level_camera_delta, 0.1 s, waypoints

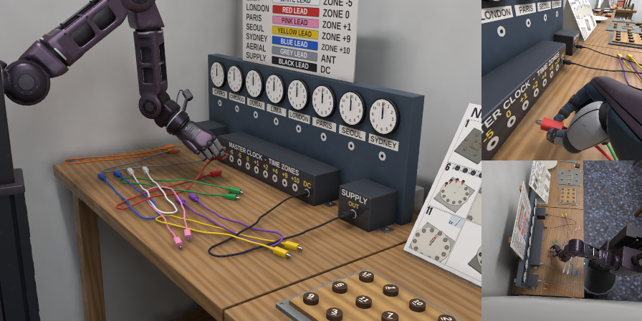R -53 424 1355, 50 78 38, 60 0 -80, 2, tips 13 28 104, 14 49 106, 5 37 56, -8 34 50, -18 33 45. Base. Camera 492, 0 31 95, 100 0 0

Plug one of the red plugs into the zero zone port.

R514532506500501500498t501507498i501492497m500501497r500500499l500501499 B500500501
